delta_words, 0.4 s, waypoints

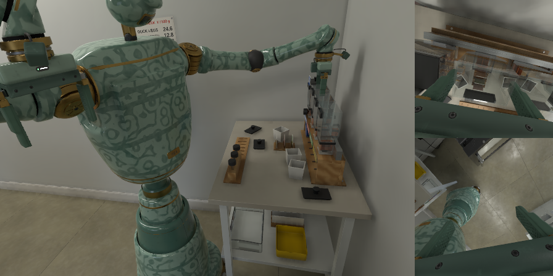R -289 154 410, 0 100 0, -61 0 -79, 110. L 451 327 1014, 1 100 0, -24 0 -97, 92. Base. Camera 610, -5 45 89, 99 10 0

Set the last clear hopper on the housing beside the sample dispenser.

R left 1 L down 2 away 1 tipaway 0 close 5 B500500500
